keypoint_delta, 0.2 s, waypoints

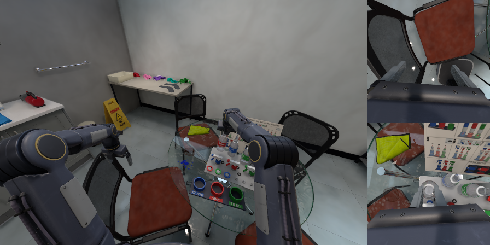R 273 529 630, 12 90 42, 97 -1 -26, 24. L -355 577 435, 0 100 0, 99 0 -13, 110. Base. Camera 759, 0 57 82, 100 0 0

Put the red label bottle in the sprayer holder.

R488476458505500497493500500 L500500500500500500500500500 B500500500
